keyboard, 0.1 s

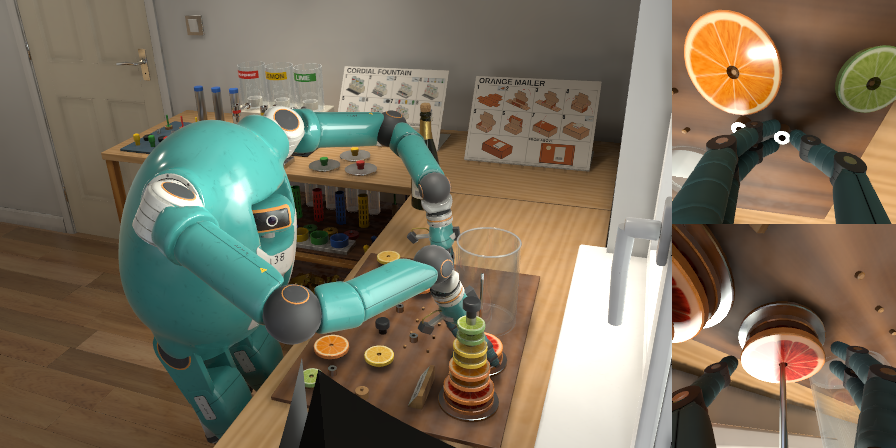R 233 826 1098, 40 90 17, -39 0 92, 101, tips 0 -60 145, 12 59 147, -12 59 146. L 224 851 1394, 14 98 -10, 31 5 95, 9, tips 0 14 145, 12 -12 147, -12 -12 147. Base. Camera 880, -3 44 90, 100 6 0

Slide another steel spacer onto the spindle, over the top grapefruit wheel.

R> a3 r3 s1 L> a2 r8 s1 x9
